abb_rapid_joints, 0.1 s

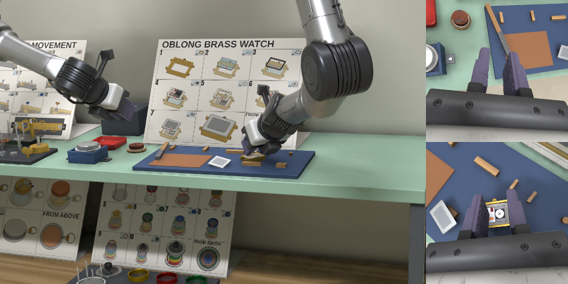R joints -24 21 -28 101 38 -19 143, 274 -103 895, 58 57 -59, 70 -71 0, 27. L joints 16 53 -108 126 124 76 103, 180 184 993, 79 -21 -58, -26 -97 -1, 22. Torso joints 612. Base. Camera -1285 -562 1331, 91 33 -25, 33 -94 -5
T_ROB_R: MoveAbsJ [-23.8,21.4,-28.3,101.2,37.9,-19.5,142.7], vmax, fine, tool0;
T_ROB_R: g_MoveTo 27.4;
T_ROB_L: MoveAbsJ [15.8,52.6,-108.5,125.6,123.8,76.2,102.9], vmax, fine, tool0;
T_ROB_L: g_MoveTo 21.9;
Set_torso [612.2];
Set_base [0.0,0.0,0.0];

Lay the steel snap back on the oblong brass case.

T_ROB_R: g_MoveTo 43.5;
Set_base [0.0,-0.1,0.0];
